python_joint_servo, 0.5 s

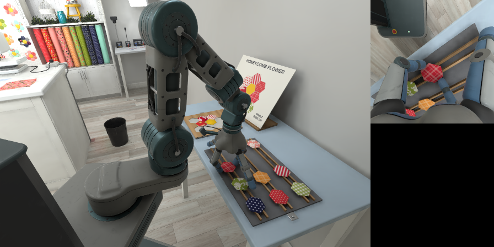R joints 55 -12 -2 145 0 36 1, 319 -292 19, 0 0 -100, 71 -70 0, 49, tips 0 -33 157, 124 0 138, 0 34 158, -124 0 138. Torso joints 541. Base. Camera -216 -325 526, 80 29 -52, 31 -95 -4
arm.servo_j([0.969, -0.214, -0.030, 2.536, 0.001, 0.636, 0.026])
arm.gripper.move(0.049)
arm.move_thumb(0.000, -0.033, 0.157)
arm.move_index(0.124, 0.000, 0.138)
arm.move_middle(0.000, 0.034, 0.158)
arm.move_ring(-0.124, 0.000, 0.138)
torso.move(0.541)
base.move(0.000, 0.000, 0.000)

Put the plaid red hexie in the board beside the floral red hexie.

arm.servo_j([0.971, -0.214, -0.065, 2.529, 0.001, 0.678, 0.023])
arm.gripper.move(0.046)
arm.move_thumb(0.000, -0.032, 0.157)
arm.move_index(0.122, 0.000, 0.140)
arm.move_middle(0.000, 0.033, 0.158)
arm.move_ring(-0.123, 0.000, 0.139)
